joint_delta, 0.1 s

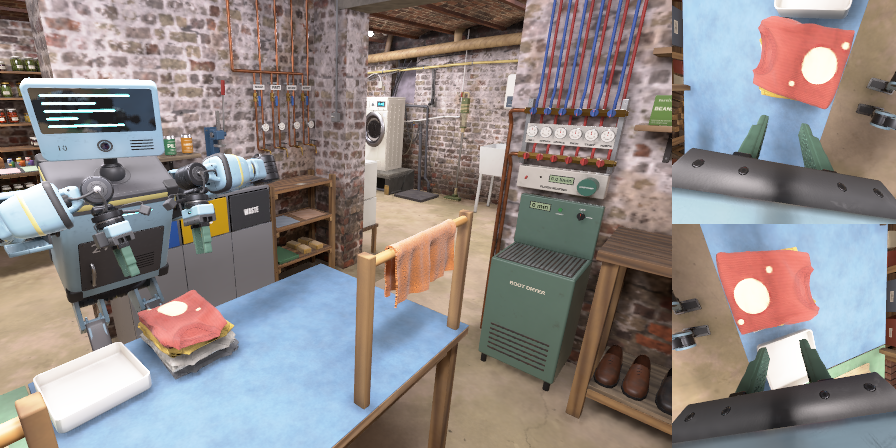R joints 127 33 -76 113 86 -95 -13, 491 -96 1056, 33 11 -94, 94 3 33, 43. L joints 139 35 -90 114 92 -85 -10, 490 99 1059, 34 -10 -94, -94 -2 -34, 43. Torso joints 386. Base. Camera 1473 -353 1478, -67 67 -32, 70 71 1

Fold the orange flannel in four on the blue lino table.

R509490504457515487471500 L501500509463521491465500 B500500500
